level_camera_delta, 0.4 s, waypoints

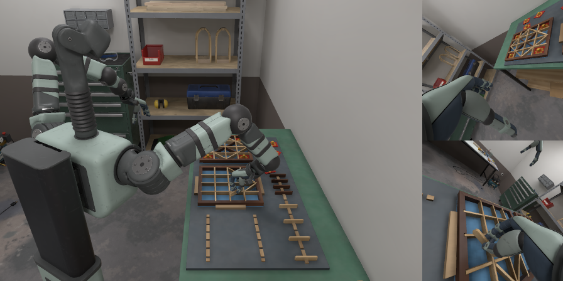R 109 773 984, -10 99 -3, -71 -4 70, 2, tips 13 31 105, 19 46 106, 6 46 105, -8 35 48. L -312 581 1256, 0 100 0, -49 0 -87, 81, tips 13 10 103, 18 -89 104, 3 -89 105, -11 -90 102. Base. Camera 834, 0 48 88, 100 -1 0

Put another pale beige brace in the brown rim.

R502502496497496499498t501508497i500496498m499496498r500500500 L500500500500500500500 B500500500
